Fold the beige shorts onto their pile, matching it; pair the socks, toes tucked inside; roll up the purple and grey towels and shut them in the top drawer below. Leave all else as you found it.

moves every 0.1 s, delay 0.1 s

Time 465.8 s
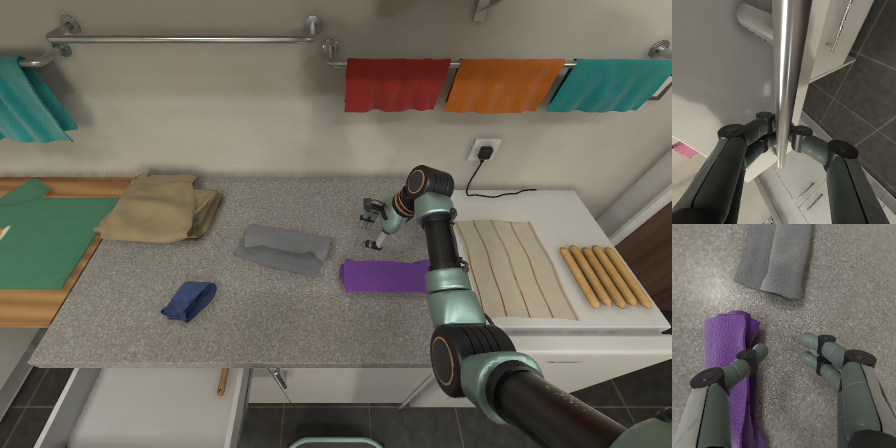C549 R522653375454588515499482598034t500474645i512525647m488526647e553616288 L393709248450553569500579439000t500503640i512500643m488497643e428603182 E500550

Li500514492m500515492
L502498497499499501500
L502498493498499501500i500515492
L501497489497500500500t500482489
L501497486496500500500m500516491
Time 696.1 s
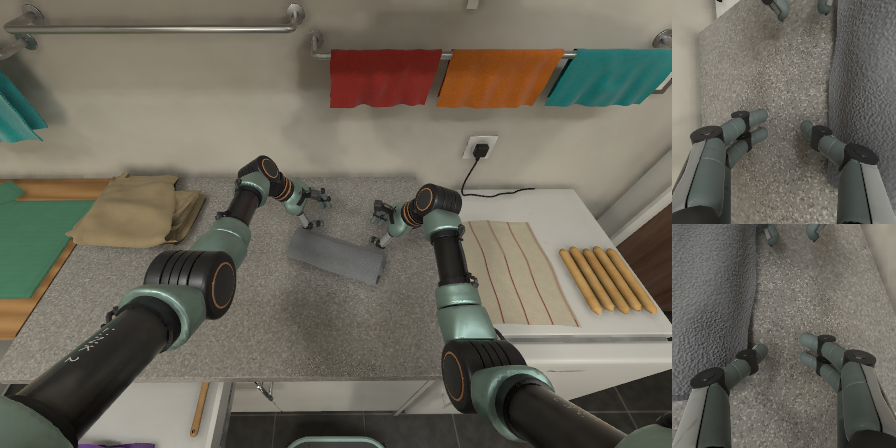C549 R529659383457583535524473593034t500474646i512525647m488525647e556619283 L492658397557579521477540411035t500526645i512474646m488475647e452595306 E500550

R500488500 L499487499
R500491499 L500491498
R500496499
L500498498
hold
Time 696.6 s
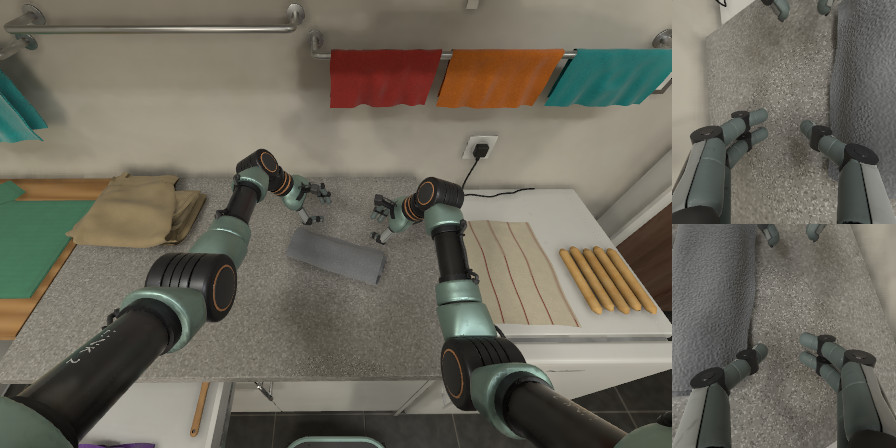C549 R529656384457583535524473593034t500474646i512525647m488525647e556619284 L492655397557579521477540411035t500526645i512474646m488475647e452596306 E500550

R500498499t500496500i500504500m500504500 Lt500505500i500496500m500495500
R500494499t500488500i500513500m500512500 L500493498t500513500i500487500m500487500
R500489498t500480500i500520500m500520500 L500489498t500520500i500479500m500479500
R499488496499500500500t500475500i500525500m500525500 L500488495497500501500t500525500i500475500m500475500
R497490493497500501500t500476500i500527500m500527500 L499491492493500501500t500526500i500474500m500474499
R496492491496501501500t500481499 L499492490492501502500m500482499
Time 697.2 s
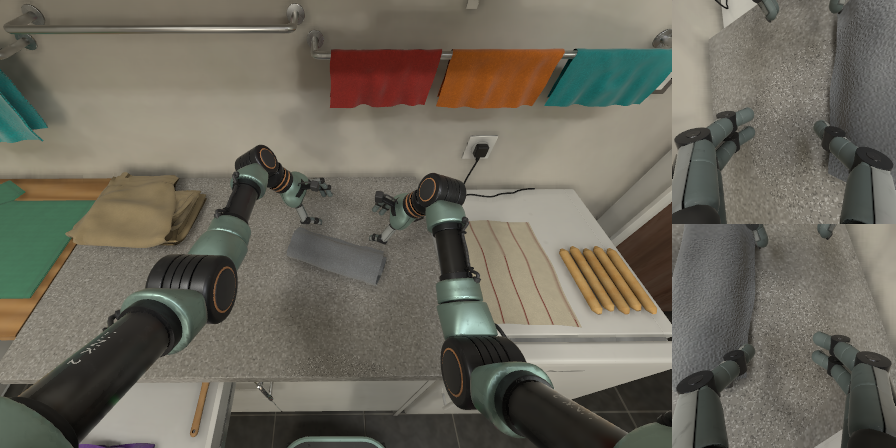C549 R529652383457584535524474593080t500450646i512548647m488548647e556618284 L491651396556580519477537410082t500550646i512451647m488451647e452595306 E500550

R496494489497501501500 L498494488493501502500
R495495488497500501500 L498495486494500502500
R495495487498500501500 L498496485494500502500
R495495487498500500500 L499496485494501502500
R495497487497500500500 L499497486494501501500
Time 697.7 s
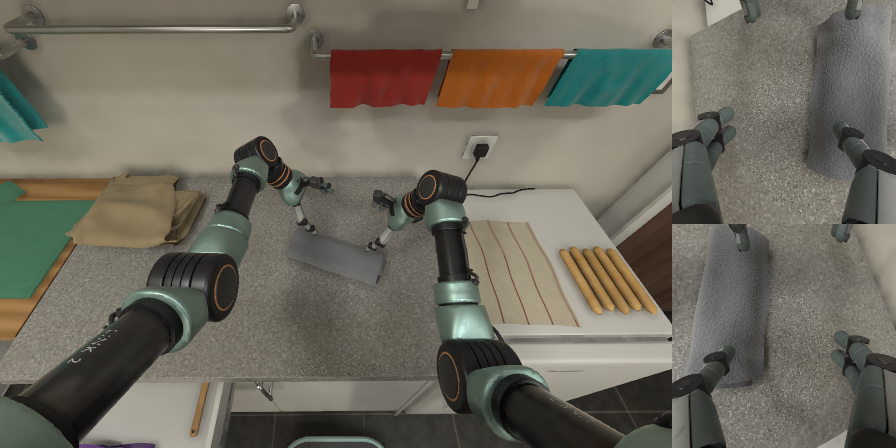C549 R526649377456584531525479594109t500436645i512562647m488562647e554620281 L490649390553584509475525407109t500564646i512438647m488438646e453596305 E500550

R495497488497500501500 L499498486494501501500
R495498488497501501500 L499498486494501502500
R495499488497501501500 L499498486495501502500
R495500487497500501500 L499499486496501501500
R495501487497499501500 L498501485497501501500
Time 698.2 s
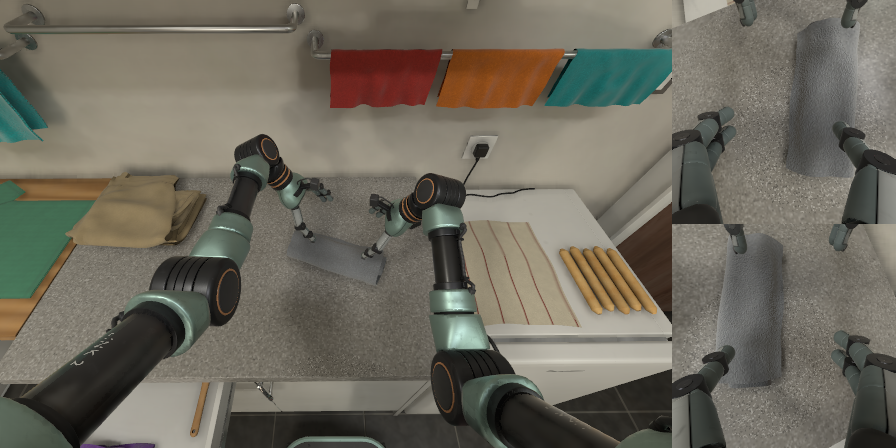C549 R524649371455585526526484595109t500436645i512562647m488562647e552621278 L490649384551586499473515405109t500564646i512438647m488438646e453598304 E500550

R495501488497500501500 L498501486497501501500
R495501488496500501500 L498502486497502502500
R495502488496500501500 L499501487497502502500
R495503489496500501500 L499502487496502502500
R496504489495500501500 L499504488495502502500
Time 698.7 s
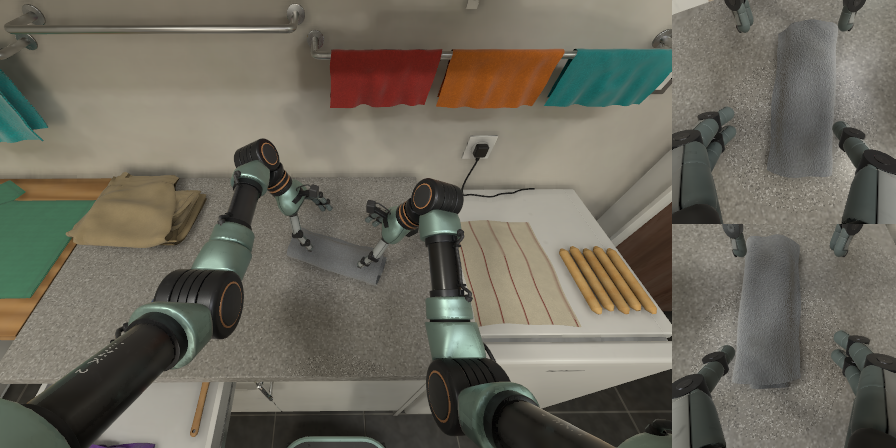C549 R521650365454586521526491596109t500436645i512562647m488562647e550622276 L489650377549587493471509405109t500564646i512438647m488438646e454602301 E500550

R497507493 L499507493
R499510497 L500510497
R500509499 L499509498
R500506499 L499506498
R500503499 L500503499
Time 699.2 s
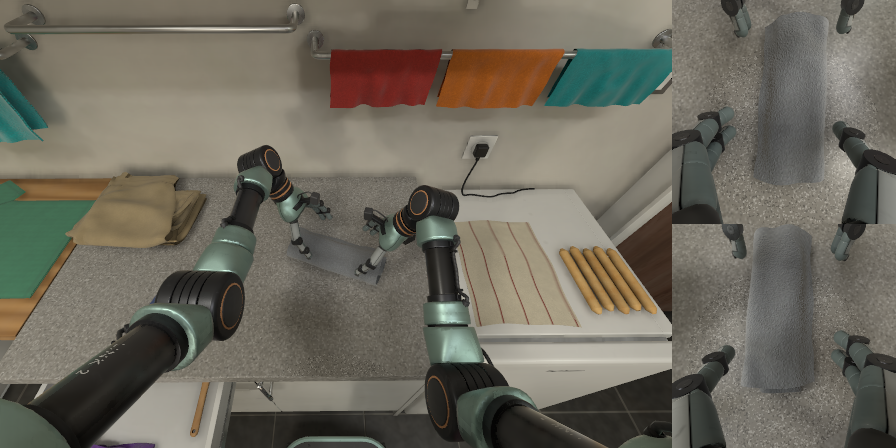C549 R520655363453587518526495596109t500436645i512562647m488562647e550622275 L489655375548587489469505405109t500564646i512438647m488438646e454602301 E500550

hold
L500498499
hold
hold
hold
R498501498500500501500 L498501497
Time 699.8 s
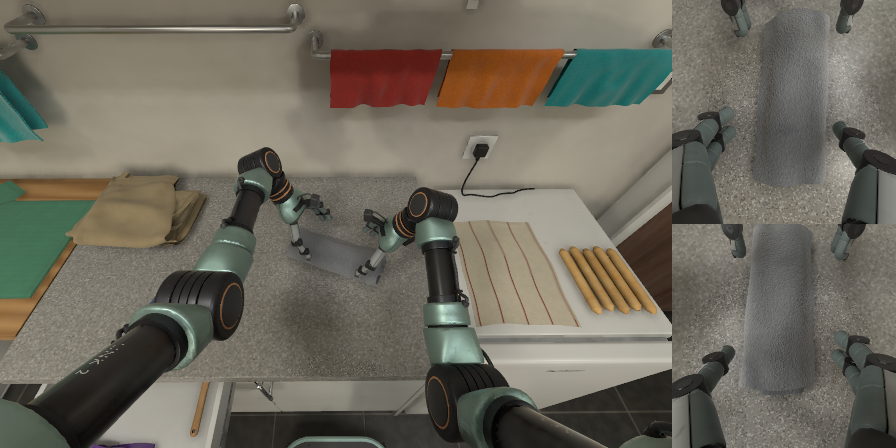C549 R520655363453587518526495596109t500436645i512562647m488562647e550622275 L489655375548587489469505405109t500564646i512438647m488438646e454601301 E500550

R497503497499499502500 L496503496
R495507496499499502500 L495506495
R495509496500499502500 L495509495
R497512496 L496512495
R499513498 L498513497
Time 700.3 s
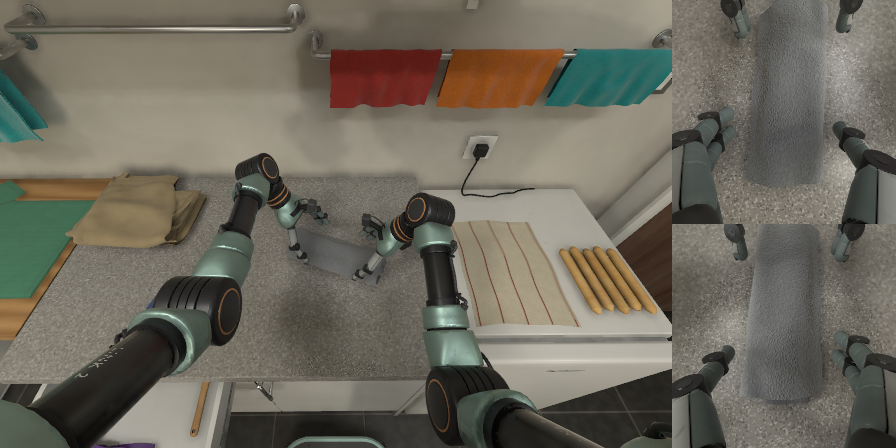C549 R518660362450585516525496597109t500436645i512562647m488562647e550623274 L487660373548587489469505405109t500564646i512438647m488438646e453604300 E500550

R500512499 L500512498
R500513499 L500512499
R500510499500501499500 L500509499
R500507499 L500506499
R500502499
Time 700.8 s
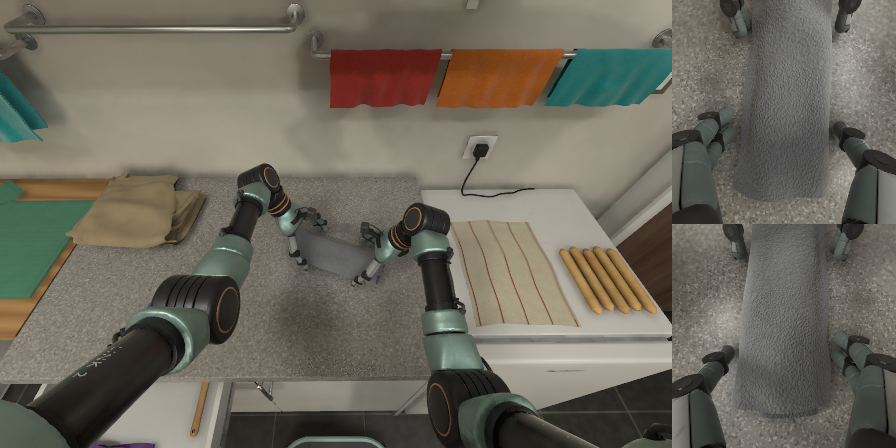C549 R518666362451586516526496597109t500436645i512562647m488562647e550623273 L487665373548587489469505405109t500564646i512438647m488438646e452603300 E500550

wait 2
L500499498
Rt500508501i500497500m500497500 Lt500493500i500504500m500505500
Rt500509501i500496500m500496500 Lt500492500i500505500
R500499498t500507500m500496500 L500499498t500494500m500505500
Rt500501500i500496500m500496500 Lt500498500i500505500m500506500
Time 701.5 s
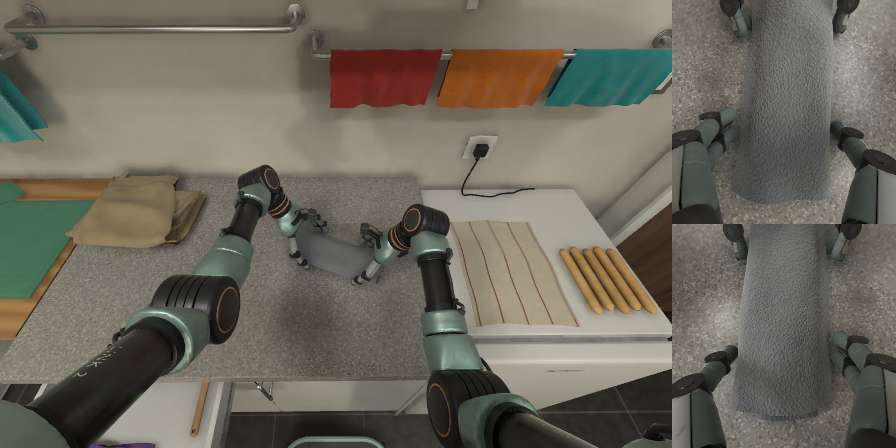C549 R518666362451586517526496597100t500443646i512560647m488560647e550624273 L487666373548587489469505405099t500558646i512441647m488442646e452603300 E500550

R499499498500499501500i500496500m500496500 L500498497i500505500m500506500
R499499498t500500499i500496500m500495500 Lt500499500i500505500m500506500
R500499498t500502500i500496500m500495500 L499499497t500498500i500505500m500506500
R500499497501500500500t500503500i500496500m500495500 L499499498501500500500t500497500i500505500m500506500
Rt500503500i500496500m500495500 L499499498t500496500i500505500m500506500
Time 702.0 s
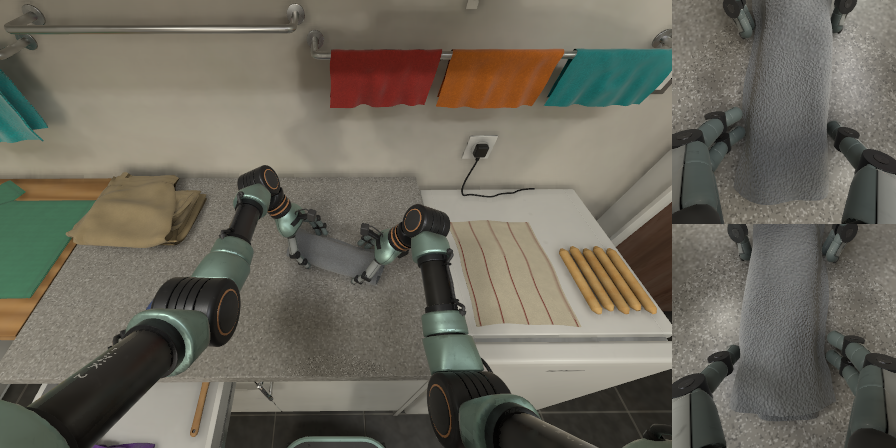C549 R518666362450585516525496597093t500444646i512554647m488555647e550624272 L486666373548587489469506405089t500555646i512448647m488450646e452604299 E500550

Rt500503500i500496500m500495500 L500498498t500496500i500505500m500506500
R499499498500500501500t500503500i500496500m500495500 L500498497t500496500i500505500m500506500
Rt500503500i500496500m500495500 Lt500496500i500505500m500505500
R500499498t500503500i500496500m500495500 L500499497501500500500t500496500i500505500m500505500
R500499498501500500500t500503500i500496500m500494500 Lt500496500i500505500m500505500
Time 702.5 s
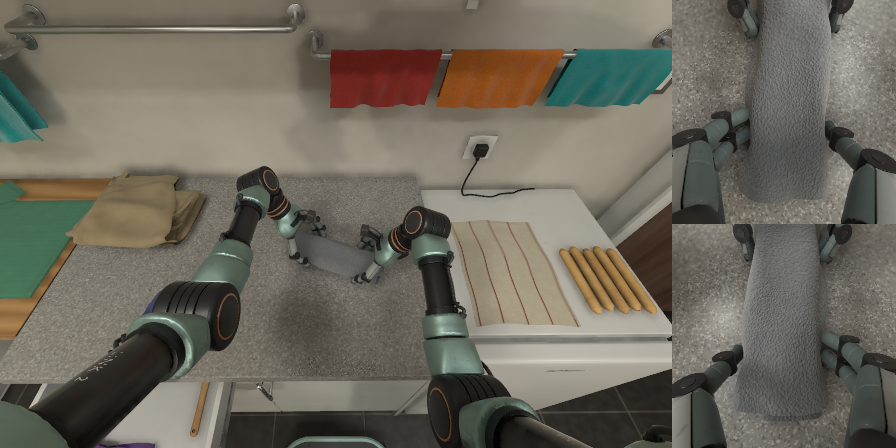C549 R518666361450585517525495597083t500449646i512548647m488549646e550624272 L486665372548587490469506405076t500550646i512455647m488458646e453605298 E500550

Rt500503500i500496500m500495500 Lt500496500i500505500m500505500
R500498498t500504500i500495500m500495500 L500497498501500499500t500496500i500505500m500505500
R500497499i500495500m500495500 Lt500496500i500505500m500505500
R500497499501499501500t500504500i500495500m500495500 L499497498t500495500i500505500m500505500
R500497499i500495500m500495500 Lt500495500i500505500m500505500
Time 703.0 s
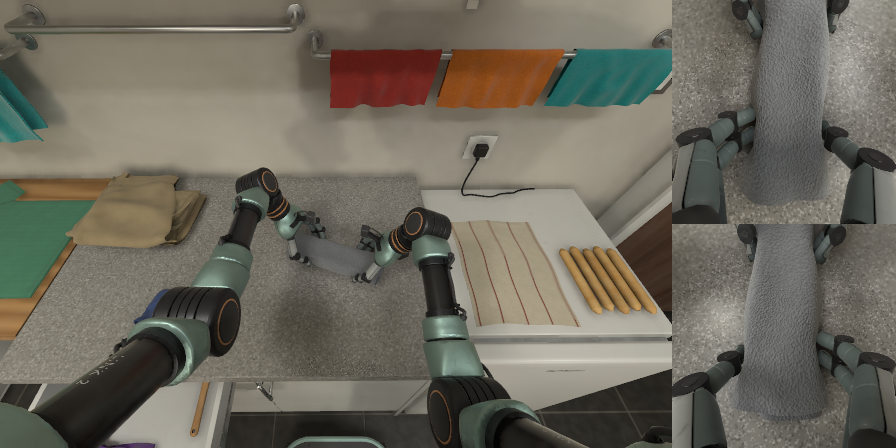C549 R518665361450585518525495597072t500453646i512542647m488542646e550624271 L486665372548587492469508405063t500544646i512462647m488465646e452606297 E500550

Rt500504500i500495500m500495500 L500497499501500500500t500495500i500505500m500505500
R500498499501500500500t500505500i500495500m500495500 Lt500495500i500505500m500505500
R500497499t500505500i500495500m500495500 L500497498501500500500t500495500i500505500m500505500
R500497499501500500500t500505500i500495500m500495500 L499497498501500499500t500495500i500505500m500505500
Rt500505500i500495500m500495500 L499498498502500499500t500495500i500505500m500505500
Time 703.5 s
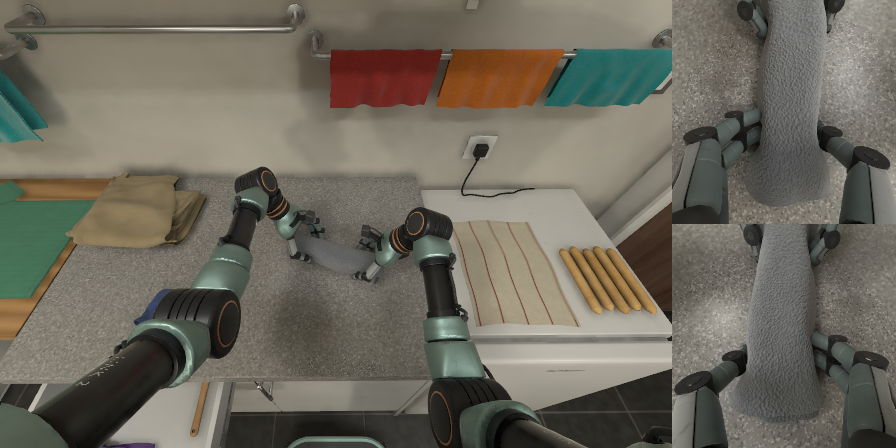C549 R518664361449584519524493597059t500459646i512535647m488535646e551625271 L486664372548587493469509405050t500537646i512469647m488471647e452607296 E500550

R500498498501500501500t500505500i500495500m500495500 L499498499t500495500i500505500m500505500
R500497498502500501500t500505500i500495500m500495500 L500497499502500500500t500495500i500505500m500505500
Rt500505500i500494500m500495500 Lt500495500i500505500m500505500
R500497499502499500500t500505500i500494500m500495500 L500498498502500499500t500495500i500505500m500505500
Rt500505500i500494500m500495500 L500497498502500499500t500494500i500505500m500505500
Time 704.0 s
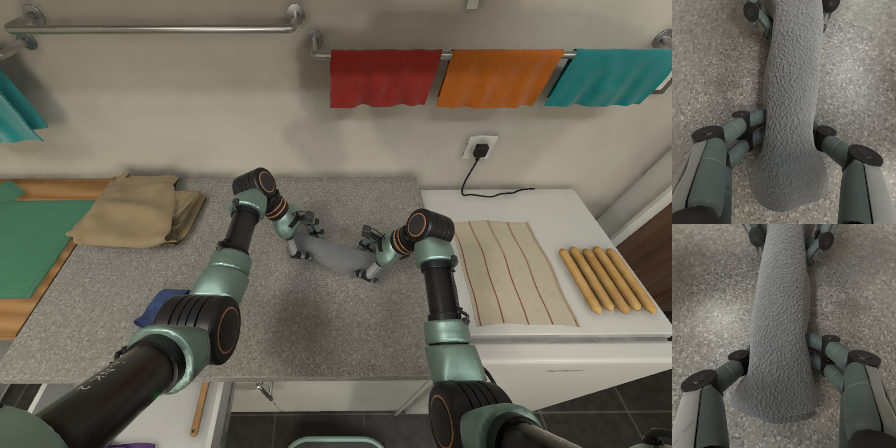C549 R518664361448583520524491597045t500466646i512528647m488528647e551625269 L486663372549587495469512406036t500530646i512476647m488478647e452609295 E500550

R500497499t500505500i500494500m500495500 Lt500494500i500505500m500505500
Rt500505500i500494500m500495500 L500497499t500494500i500505500m500505500
R500497499t500505500i500494500m500495500 L500497499t500494500i500505500m500505500
Rt500506500i500494500m500495500 L500497499t500494500i500506500m500506500
R500497499t500506500i500494500m500495500 L500497499t500494500i500506500m500506500
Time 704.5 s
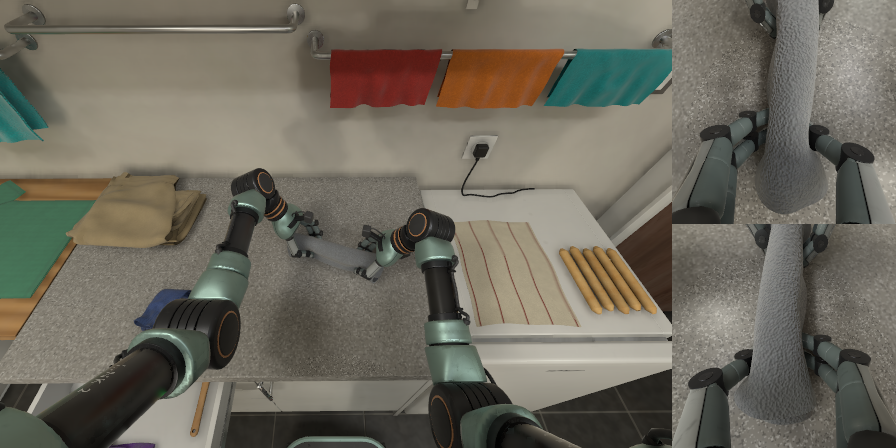C549 R518663361448583521523490597031t500473646i512520647m488522647e551625269 L486663372550587496469514406023t500523646i512482647m488483647e452610294 E500550

Rt500506500i500493500m500495500 Lt500493499i500507499m500507499
Rt500506499i500493499m500494499 Lt500493499i500507499m500508499
Rt500506500i500492499m500494500 Lt500497499i500507499m500508499
Rt500506500i500492499m500494500 Li500507499m500508499
Rt500502500i500492499m500494500 Li500508499m500504498
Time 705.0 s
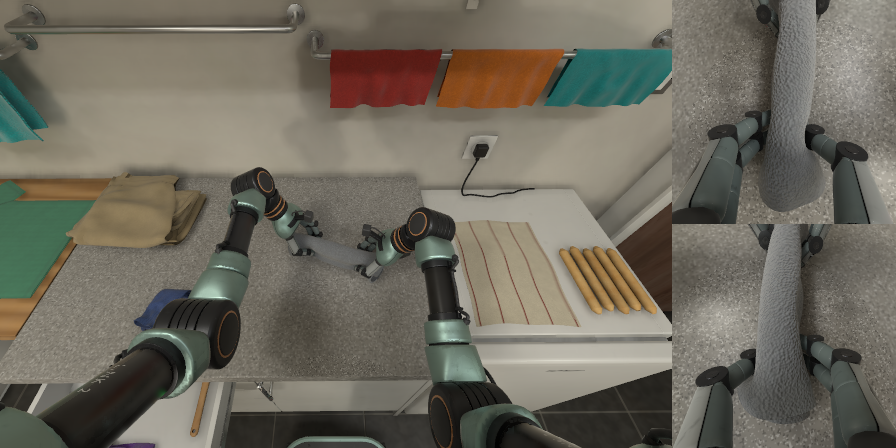C549 R518662361448583521523490597020t500478646i512514648m488517647e551625269 L486662372550587496469514406016t500521647i512487648m488488648e452610294 E500550

Rt500501499i500491499m500493499 Li500508499
Ri500496498m500492499 Lt500496499i500508499
Rm500492499 Li500509499
Rm500492499 Lt500493498i500506497m500506498
Rm500492499 Lt500488496i500509496m500510497
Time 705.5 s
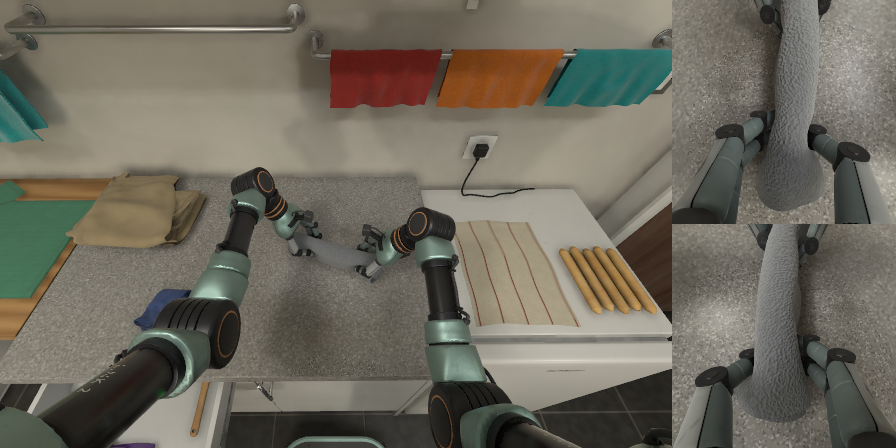C549 R518662361448583521523490597018t500476647i512511648m488511648e551625269 L486662372550587496469514406015t500522647i512492649m488488648e452610294 E500550

Rm500492499 Lt500484494i500511494m500513495
Rm500496498
Rt500509497i500494497m500493496
Rt500513495i500490496m500490495 Lm500510496
Rt500515495i500489496m500488495
hold
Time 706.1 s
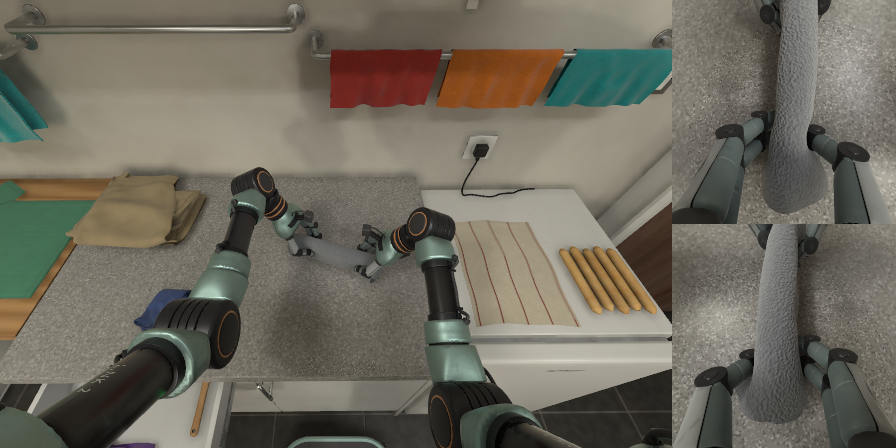C549 R518662361448583521523490597014t500477646i512510647m488507647e551625269 L486662372550587496469514406012t500520646i512492648m488491647e452610294 E500550

hold
R501496499 L499496499
R501493499 L499492499
R500488499500500501500 L499488499
R500485498 L500485499
R501483499501499501500 L500483498501499500500
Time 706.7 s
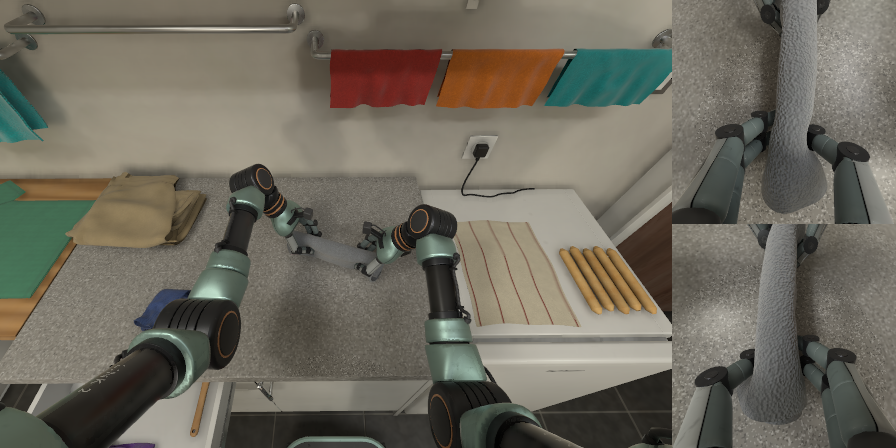C549 R518659361447582521524491597014t500477646i512510647m488507647e551625270 L486659372550587496469514406011t500520646i512492648m488491647e453610294 E500550

R501483500501497500500 L499483496501496499500
R501484500502497499500 L498484494501495499500
R500485500502497499500 L498485493501495499500
R500485501502497499500 L498484493502495499500
R501484502502497499500 L498485493501495498500
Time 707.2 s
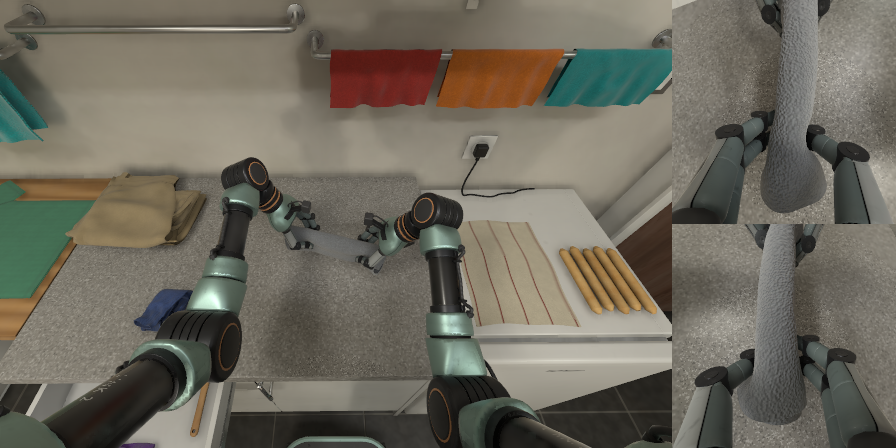C549 R518651361447582521519487597014t500477646i512509647m488507647e550624272 L486651370551586503477516404011t500520646i512492648m488491647e453613289 E500550

R501484502502496499500 L499484493501494499500
R501484502502495499500 L499485493501493499500
R501484502503493498500 L499485493502492500500
R500484502503492497500 L499485493502492500500
R500485503503493497500 L499484492501492500500
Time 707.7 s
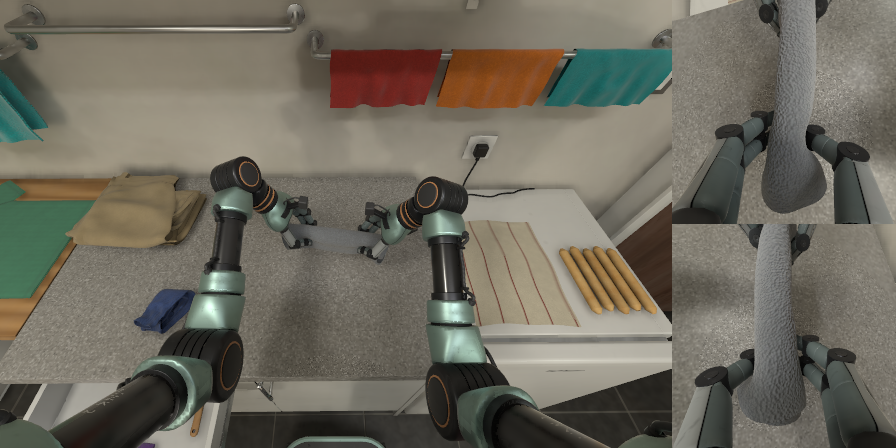C549 R518643363448583519509483598014t500478646i512509647m488507647e550622277 L485643367551585512490519402011t500519646i512492648m488490647e454617284 E500550

R500485503502493497500 L499485492501491499500
R500487502502494497500 L499487493501493499500
R500490502502496498500 L500491495501495500500
R500494501501497499500 L500494496
hold
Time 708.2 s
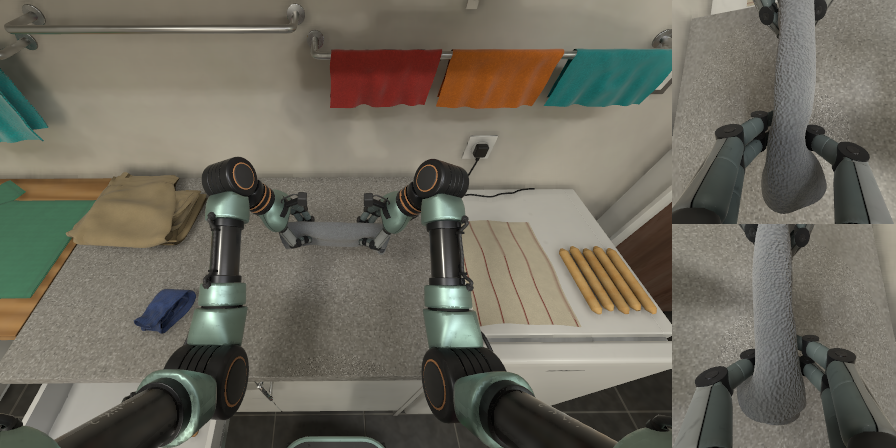C549 R518638365450585517499479598013t500478646i512509647m488507647e549619281 L485638364550585519501521402011t500519646i512492648m488490647e456619280 E500550

hold
hold
hold
L499499499500499500500
B496503500
L500499499 B487509500
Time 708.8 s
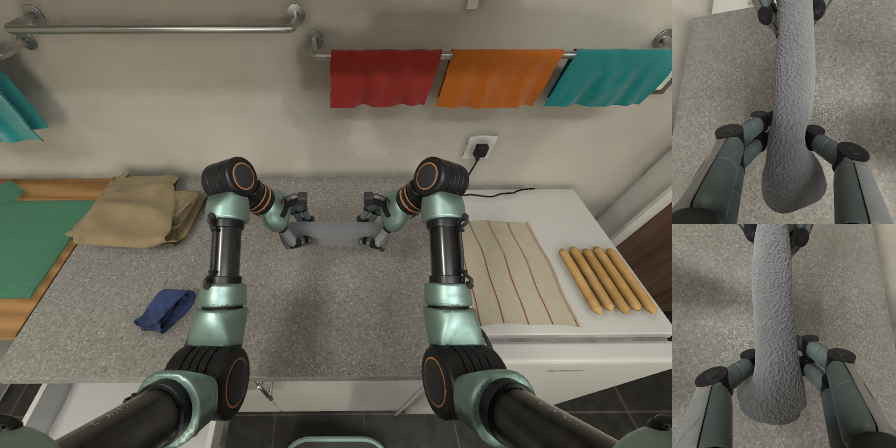C549 R518638365449585517499480598013t500478646i512509647m488507647e549619281 L485638364550585519501521402011t500519646i512492648m488490647e456619280 E500550

B475517500
B463524500
B454530500
B449533501
B448534501
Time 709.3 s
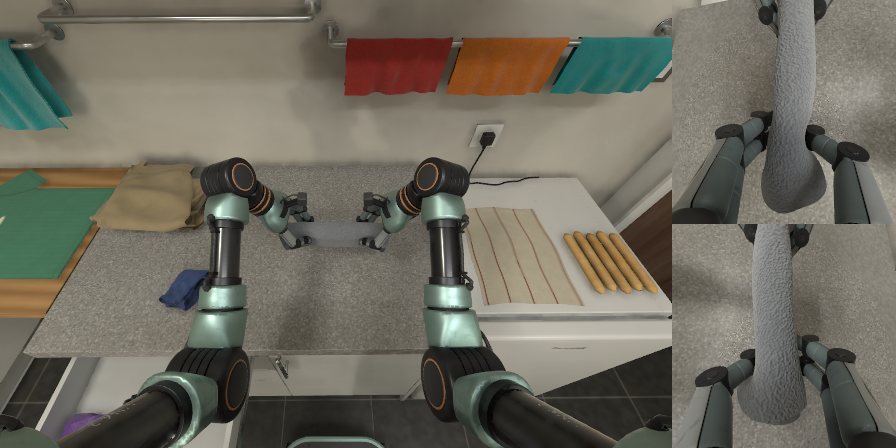C549 R518637364449584517499479598013t500478646i512509647m488507647e549619281 L485637364550585519501521402011t500519646i512492648m488490647e457620280 E500550

B448534501
B454531500
B462526500
B470520500
B482511500
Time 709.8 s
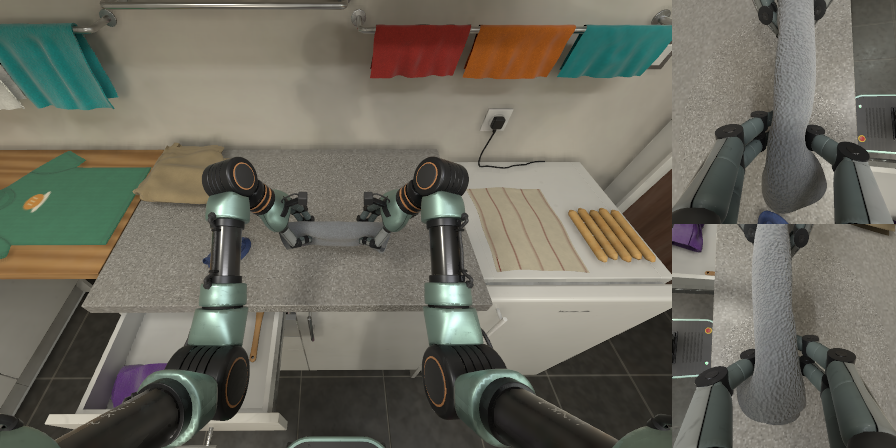C549 R519638366450585517499479598013t500478646i512509647m488507647e550619283 L485638365550585519501521402011t500519646i512492648m488490647e457619282 E500550

B493505500
B497506500
B495514500
B490523500
B484533500
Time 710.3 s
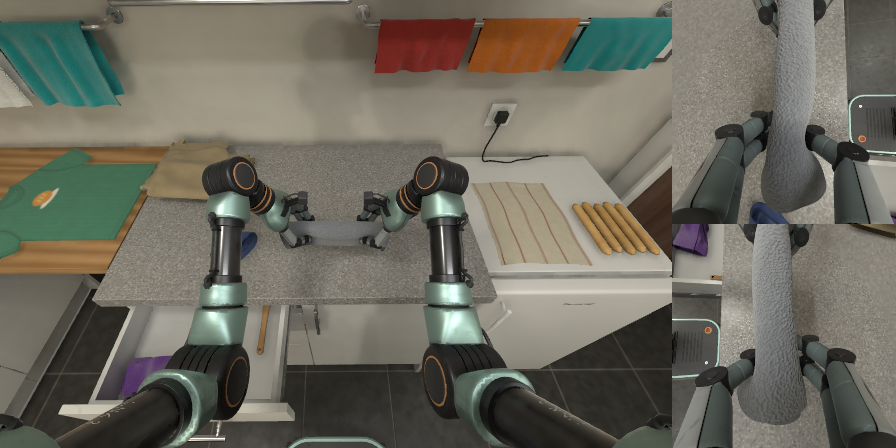C549 R517639364449584517499480598013t500478646i512509647m488507647e546619279 L484638364549585518501520402011t500519646i512492648m488490647e454619278 E500550

B480540500
B477548500
B475553501
B472558501
B471561500
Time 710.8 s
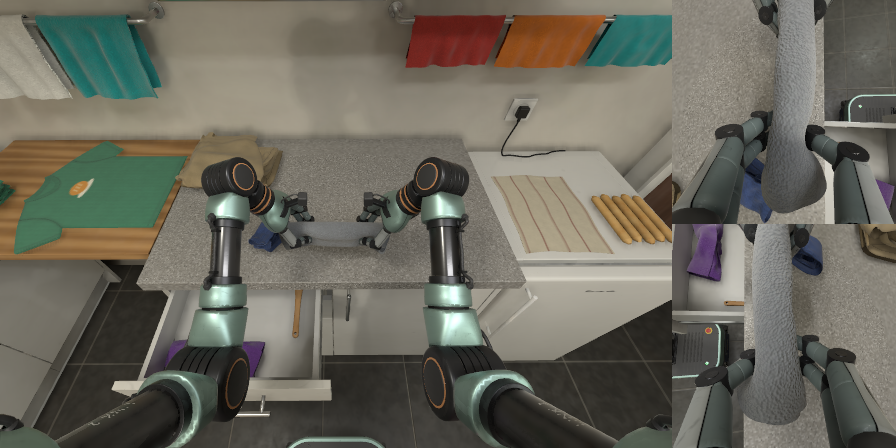C549 R518638365449585517499480598013t500478646i512509647m488507647e549619281 L485638364549585519501521402011t500519646i512492648m488490647e456619280 E500550

B470564500
B470564500
B469565500
B469565500
B472561501
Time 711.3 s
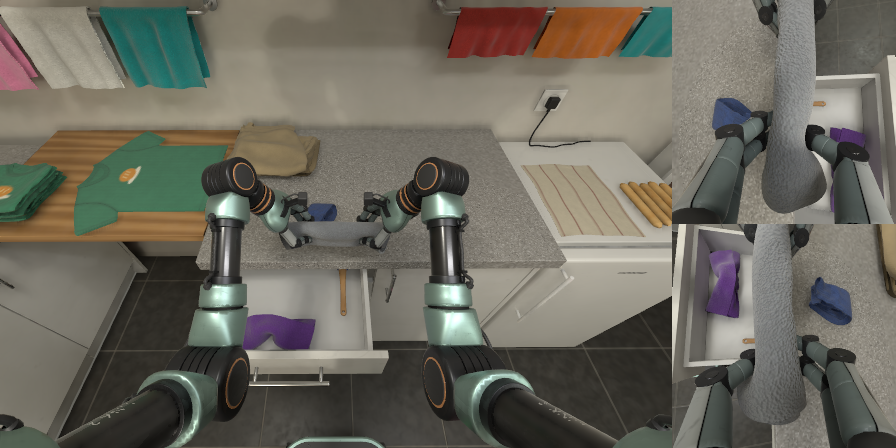C549 R518638365450585517499479598013t500478646i512509647m488507647e549619281 L485638364550585519501521402011t500519646i512492648m488490647e457619280 E500550

B473558501
B475554500
B477548500
B481541500
B484534500
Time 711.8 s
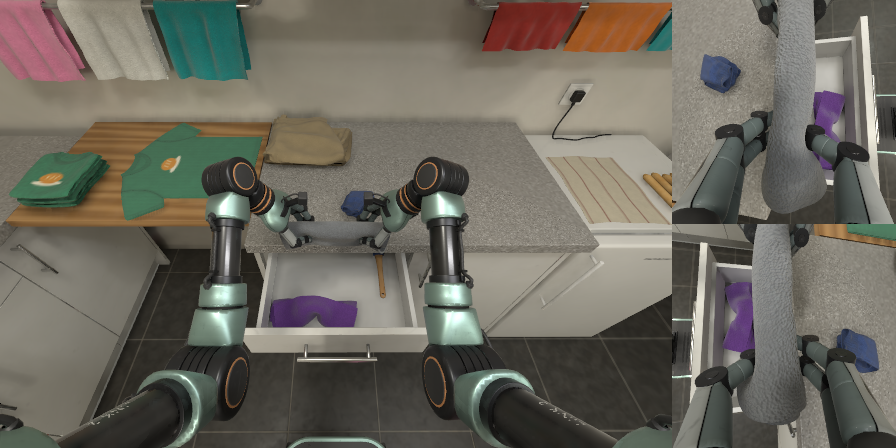C549 R519638365450585517499479598013t500478646i512509647m488507647e550619282 L485638365550585519501521402011t500519646i512492648m488490647e457619281 E500550

B488525500
B492516500
hold
hold
hold
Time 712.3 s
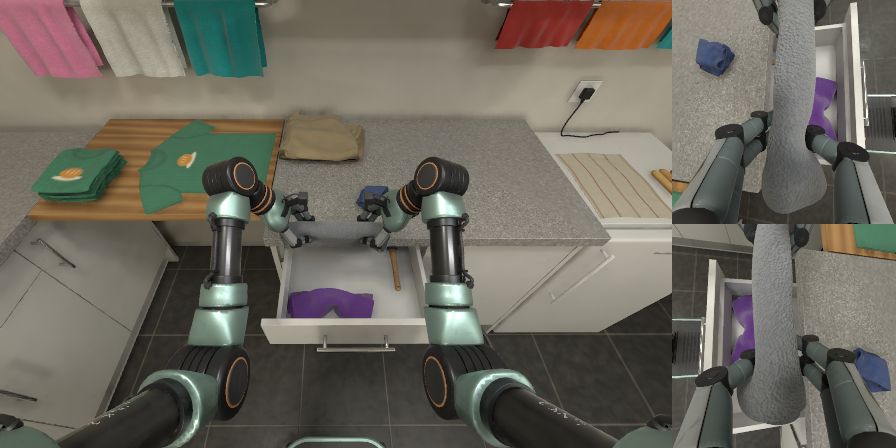C549 R519638365450585517499479598013t500478646i512509647m488507647e550619282 L485638365550585519501521402011t500519646i512492648m488490647e457619281 E500550

hold
hold
hold
hold
hold
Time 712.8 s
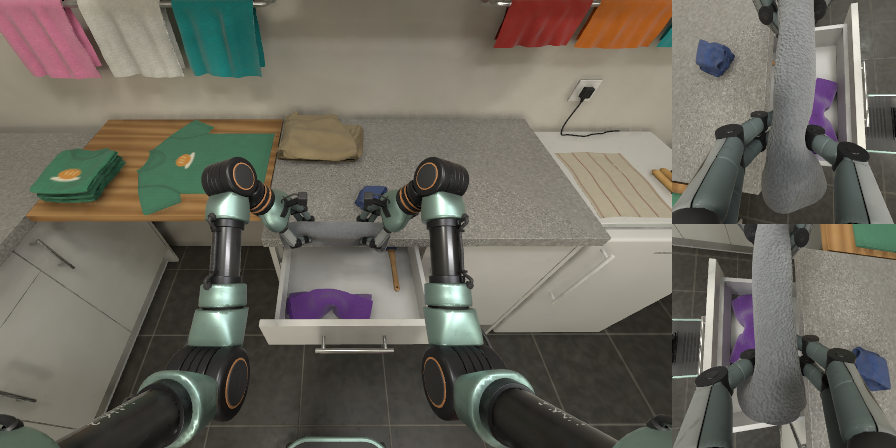C549 R518638365450585517499479598013t500478646i512509647m488507647e549619281 L485638364550585519501521402011t500519646i512492648m488490647e457619280 E500550

hold
hold
hold
E500503
E500514
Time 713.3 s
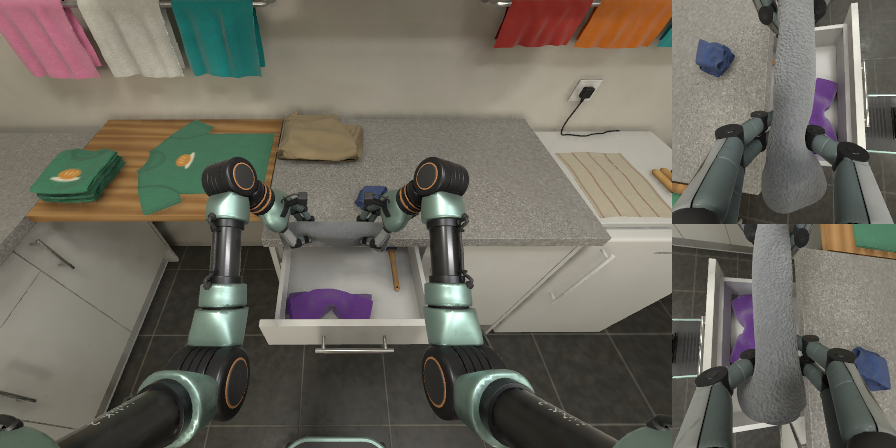C549 R518638365449585517499479598013t500478646i512509647m488507647e549619281 L485638364550585519501521402011t500519646i512492648m488490647e456619280 E500550

E500524
E500525
hold
hold
hold
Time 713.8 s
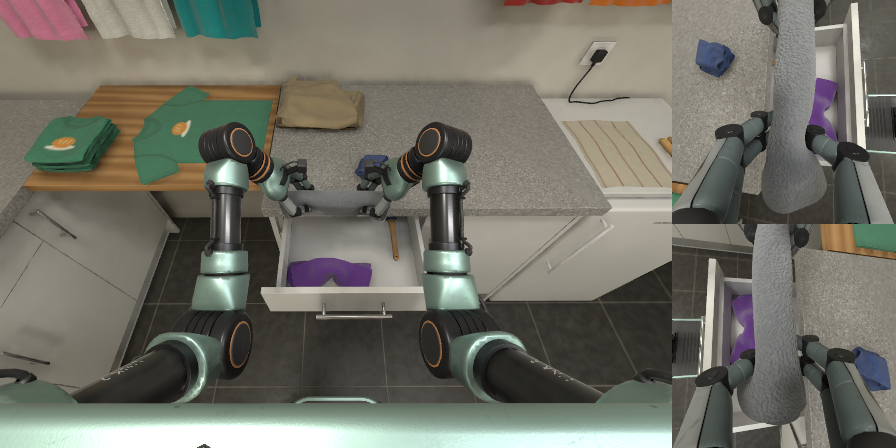C555 R518637366449585517499479598013t500478646i512509647m488507647e549618283 L485636366550585519501521402011t500519646i512492648m488490647e456618281 E500556

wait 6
R500500499 L500500499
R500504499 L500504499
R500510498501500500500 L500510498501500500500
R500516498 L500516498
R500521498502500501500 L500521498502500500500
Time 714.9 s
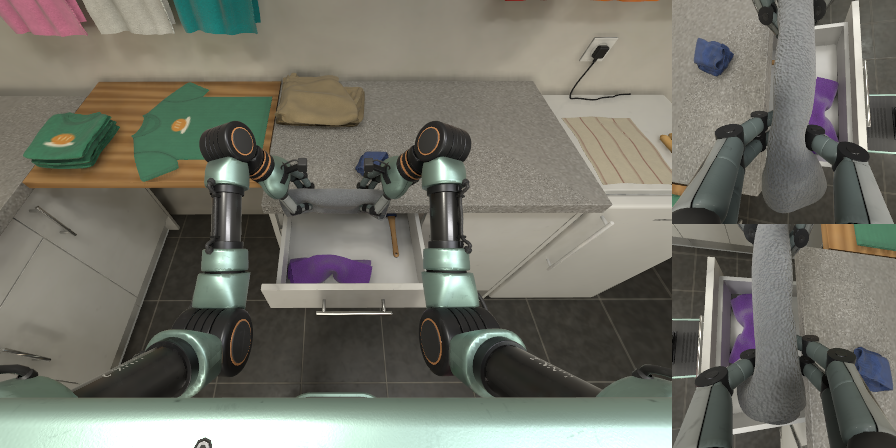C555 R518640366449584518499479598013t500478646i512509647m488507647e549619281 L485639366550585519501522402011t500519646i512492648m488490647e456619280 E500556

R501523499 L500523499
R501523499502500500500 L500523499502500500500
R500522499502500499500 L500522500
R500523499502500499500 L499523500502500500500
R500522500503500499500 L499523499502500500500
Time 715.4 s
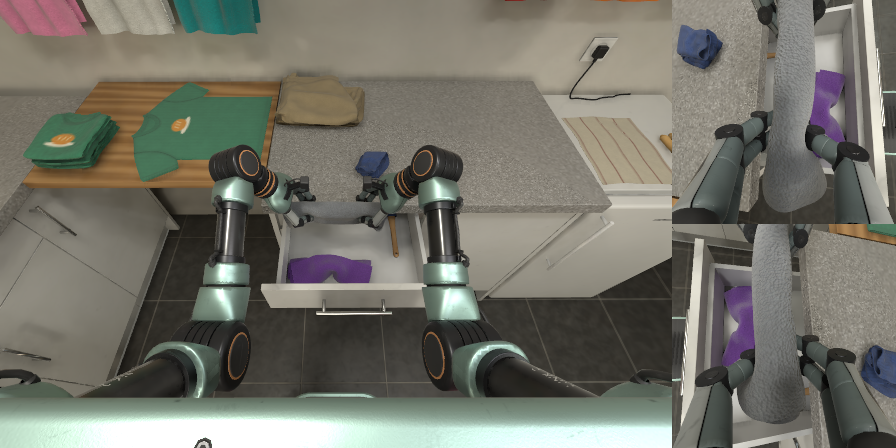C555 R518652367449584520499476597013t500478646i512509647m488507647e550621277 L485652366550584521501524403011t500519646i512492648m488490647e455621276 E500556

R500523499 L500523499502500500500
R500523499502500500500 L500522500502500500500
R501522500502500500500 L500522500
R501523500502500499500 L500523500502499500500
R500522501502500499500 L500522501502499501500
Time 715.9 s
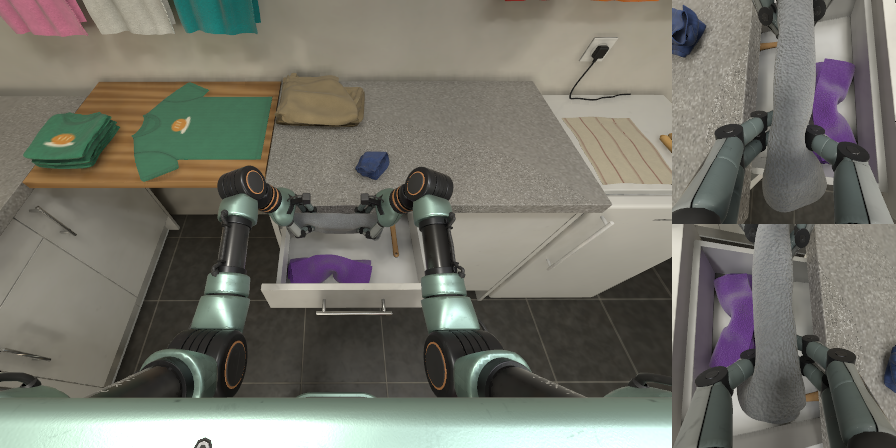C555 R518664367450583523499473596013t500478646i512509647m488507647e551623274 L485664367550584523500526404011t500519645i512492648m488490647e454623273 E500556

R500522501502500499500 L499523501502500501500
R500522501502500499500 L500522501502500501500
R500522502502500499500 L500522501502499500500
R500523502502500500500 L500522502502499500500
R500522503502500500500 L499522503502500501500
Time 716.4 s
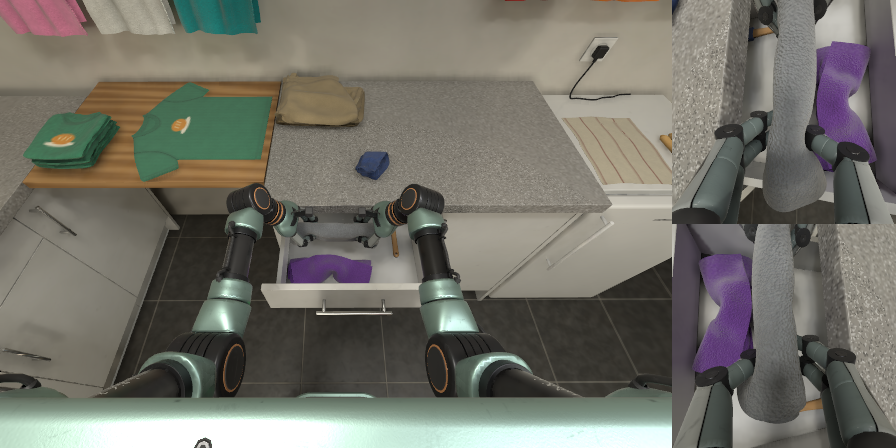C555 R518677368451584525499471596013t500478646i512509647m488507647e552623274 L485677368549583526501529404011t500519645i512491648m488490648e454623273 E500556

R500522503502501499500 L500522503502500501500
R500522503 L500522503501499501500
R500522503501500498500 L500522503501499501500
R500521505502500498500 L500521505501499502500
R500520505 L500521505501499502500
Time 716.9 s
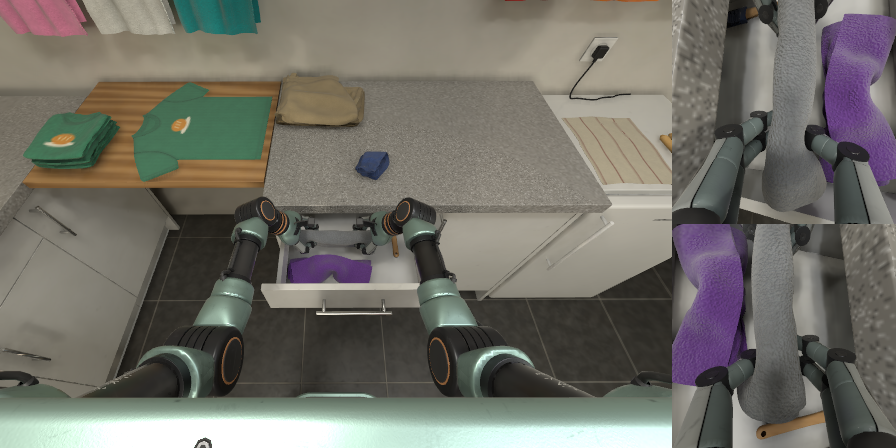C555 R518689371453584527499469595013t500478646i512509647m488507648e552621278 L485689370547584528501531405011t500519645i512491648m488490648e453621277 E500556

R501516504501501499500 L500516504
R501510504501501498500 L500510503501500501500
R500505501 L500505501
hold
hold
